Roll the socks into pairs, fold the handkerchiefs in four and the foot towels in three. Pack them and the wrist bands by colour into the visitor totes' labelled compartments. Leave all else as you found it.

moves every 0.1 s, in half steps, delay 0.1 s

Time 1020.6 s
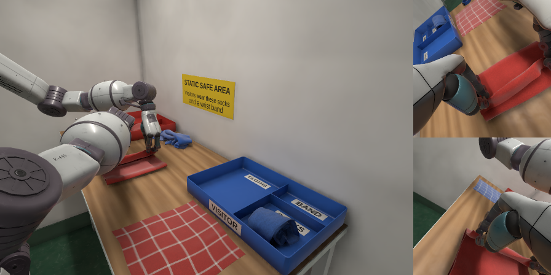C521 R402604450486597519443477578000t522545653i530564655m505561654e430550310 L438604478486597519443476578000t522456653i531439655m506438653e325558507

R512524481507500505500 L516524482507500505500
R510526483505500505500 L512524487507500505500
R505522489503500504500 L509520489506500503500
R505518493503502504500 L507516495504500502500
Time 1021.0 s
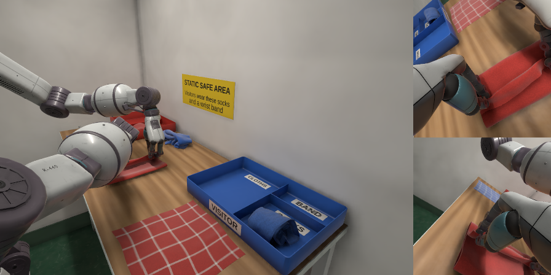C521 R404609447483596523443471577000t522545653i530564655m505561654e428550305 L441609474482595524444470577000t522456653i531439655m506438653e330558503

R502512496 L502512496
R500506498 L502506498502500500500
hold
hold
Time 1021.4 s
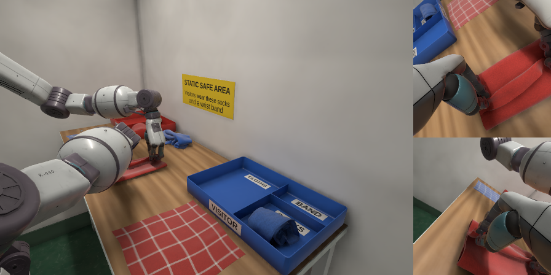C521 R405610447482595524444470577000t522545653i530564655m505561654e427551304 L441610474481595525444469576000t522456653i531439655m506438653e331559503

hold
R496500502498500498500t503529489i499481492m501495497 L500500502498500498500t503471488i498517492m500504497
R496498503496500498500t501508496i500500498m501510500 L498498504495500495500t501491496i499495501m500489501
R496498503495500495500t500485500i500520501m500525502 L497498506493502495500t500515500i501477501m500474502
R496498503493500495500t500476500i500528500m500529502 L497498506495502495500t501524501i503473501m500470502
